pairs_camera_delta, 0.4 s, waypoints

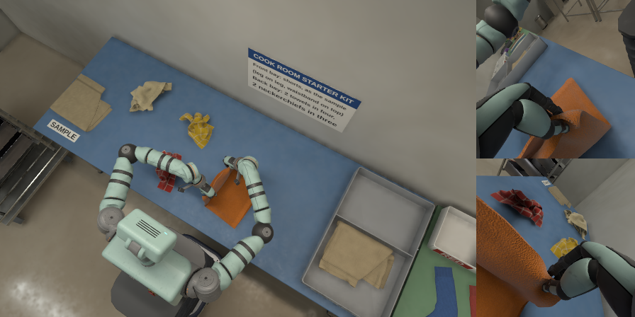R -43 37 1667, -3 30 95, -77 -61 17, 1, tips 12 28 105, 19 43 106, 3 41 107. L -137 174 1619, -2 32 95, -86 -50 15, 2, tips 12 -29 105, 18 -44 106, 1 -43 105. Base. Camera 1707, -2 -34 -94

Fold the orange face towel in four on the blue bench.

R: position x=+13 y=+8 z=-6 rotation rx=+0.1 ry=-1.1 rz=+0.2 grip=-1 thumb thumb_x=+6 thumb_y=+37 thumb_z=-20 index index_x=-4 index_y=-26 index_z=-15 middle middle_x=+2 middle_y=-15 middle_z=-9 | L: position x=+13 y=+7 z=-7 rotation rx=+0.0 ry=-0.1 rz=+0.0 grip=-2 thumb thumb_x=+6 thumb_y=-39 thumb_z=-22 index index_x=-3 index_y=+25 index_z=-15 middle middle_x=+3 middle_y=+10 middle_z=-7
